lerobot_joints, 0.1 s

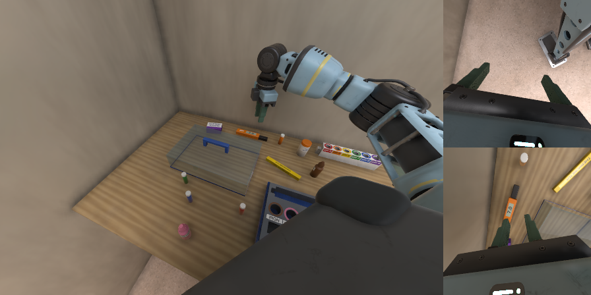R joints 115 56 -75 80 85 -100 -46, 574 -416 931, 0 0 -100, -94 35 0, 32. L joints -16 8 -5 66 -55 0 -157, 1 290 350, 33 -2 -94, -63 -75 -21, 110. Torso joints 366. Base. Camera 200 -39 1269, 62 -33 -71, -48 -88 0
{"right_j1.pos": 115.1, "right_j2.pos": 55.5, "right_j3.pos": -74.9, "right_j4.pos": 80.0, "right_j5.pos": 85.3, "right_j6.pos": -100.0, "right_j7.pos": -45.8, "right_grip.pos": 29, "left_j1.pos": -15.7, "left_j2.pos": 8.2, "left_j3.pos": -5.3, "left_j4.pos": 65.8, "left_j5.pos": -55.0, "left_j6.pos": -0.2, "left_j7.pos": -156.7, "left_grip.pos": 100, "t1.pos": 366.1, "forward.pos": 0.0, "left.pos": 0.0, "turn_left.pos": 0.0}

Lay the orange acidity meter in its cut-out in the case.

{"right_j1.pos": 113.5, "right_j2.pos": 51.6, "right_j3.pos": -74.5, "right_j4.pos": 73.2, "right_j5.pos": 83.3, "right_j6.pos": -98.0, "right_j7.pos": -32.8, "right_grip.pos": 40, "left_j1.pos": -15.8, "left_j2.pos": 8.2, "left_j3.pos": -5.3, "left_j4.pos": 65.9, "left_j5.pos": -55.0, "left_j6.pos": -0.3, "left_j7.pos": -156.7, "left_grip.pos": 100, "t1.pos": 366.1, "forward.pos": -0.1, "left.pos": 0.1, "turn_left.pos": 0.0}
